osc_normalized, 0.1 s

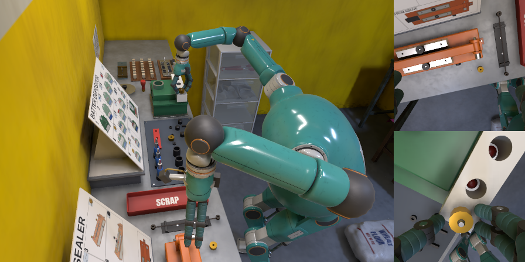R 520 -338 142, -1 0 -100, -67 -74 1, 33, tips 0 -26 145, 12 25 147, -12 25 147. L 394 464 301, 0 0 -100, 0 -100 0, 126, tips 0 75 145, 12 -74 147, -12 -74 147. Base. Camera 397 858 862, 2 -78 -63, -99 -8 7

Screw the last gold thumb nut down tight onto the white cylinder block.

[0.000, 0.000, 0.013, 0.000, 0.000, 0.000, 0.46, 0.000, 0.000, 0.000, 0.000, 0.000, 0.000, 0.000, 0.000, 0.000, 0.000, 0.000, 0.000, 0.000, 0.000, 0.000, -1.00, 0.000, 0.000, 0.000, 0.000, 0.000, 0.000, 0.000, 0.000, 0.000, 0.000, 0.000, 0.000]
